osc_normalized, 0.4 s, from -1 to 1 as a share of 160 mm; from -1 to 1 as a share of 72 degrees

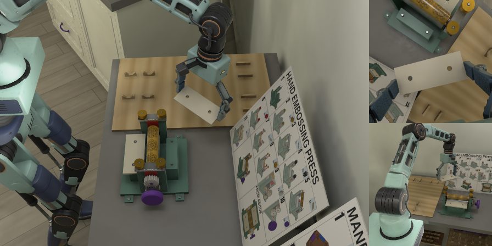R 602 -130 157, -14 0 -99, -75 66 10, 135. Base. Camera 575 -966 1046, -1 65 -76, 100 -2 -3

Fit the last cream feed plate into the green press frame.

[-0.261, -0.480, -0.005, -0.100, 0.091, -0.470, -0.80, 0.000, 0.000, 0.000]
